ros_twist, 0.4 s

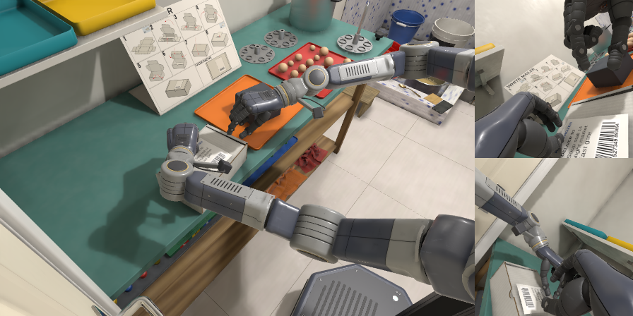R 581 -10 976, 35 51 -78, 45 64 62, 15, tips 15 26 125, 15 69 127, 6 43 78, -10 40 66, -21 39 59. L 693 44 915, 31 -44 -84, -49 69 -54, 8, tips 15 -36 124, 23 -59 126, 6 -59 125, -10 -41 66, -21 -39 60. Base. Camera 288 479 1544, 33 -56 -76, -85 -53 2

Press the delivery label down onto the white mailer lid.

right_twist: {linear: {x: 0.000, y: 0.000, z: 0.002}, angular: {x: 0.00, y: 0.00, z: 0.00}}
right_gripper: {position: 0.096}
right_thumb: {thumb_x: 0.002, thumb_y: -0.076, thumb_z: -0.008}
right_index: {index_x: 0.016, index_y: 0.072, index_z: -0.008}
right_middle: {middle_x: 0.002, middle_y: 0.149, middle_z: 0.097}
right_ring: {ring_x: 0.000, ring_y: 0.000, ring_z: 0.000}
right_little: {little_x: 0.000, little_y: 0.000, little_z: 0.000}
left_twist: {linear: {x: 0.000, y: 0.000, z: 0.000}, angular: {x: 0.00, y: 0.00, z: 0.00}}
left_gripper: {position: 0.026}
left_thumb: {thumb_x: 0.000, thumb_y: 0.000, thumb_z: 0.000}
left_index: {index_x: 0.000, index_y: 0.000, index_z: 0.000}
left_middle: {middle_x: 0.000, middle_y: 0.000, middle_z: 0.000}
left_ring: {ring_x: 0.000, ring_y: 0.000, ring_z: 0.000}
left_little: {little_x: 0.000, little_y: 0.000, little_z: 0.000}
cmd_vel: {linear: {x: 0.000, y: 0.000}, angular: {z: 0.000}}
